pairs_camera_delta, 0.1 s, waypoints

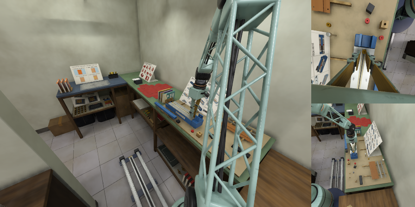R 319 85 888, 0 85 52, -85 28 -46, 22. Base. Camera 648, 0 -85 -53

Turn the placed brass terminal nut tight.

position x=+5 y=+10 z=-16 rotation rx=-0.4 ry=+0.4 rz=-0.4 grip=-1 | base forward=+0 left=+0 turn_left=+0.0
